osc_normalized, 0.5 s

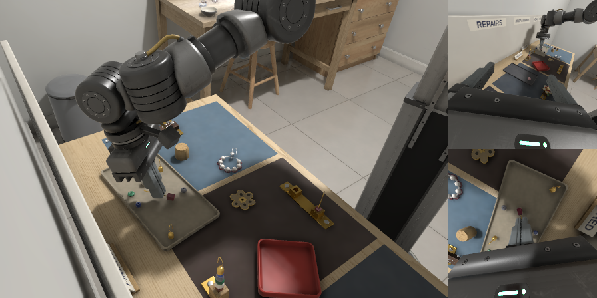R 576 -359 34, -12 26 -96, 90 43 0, 1. L 605 259 214, 24 -94 -24, -97 -23 -7, 110. Base. Camera 842 -10 507, -61 -46 -65, -63 77 4

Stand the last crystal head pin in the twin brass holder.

[0.003, -0.015, 0.094, -0.392, -0.245, 0.286, 1.00, 0.000, 0.000, 0.000, 0.000, 0.000, 0.000, -1.00, 0.000, 0.000, 0.000]
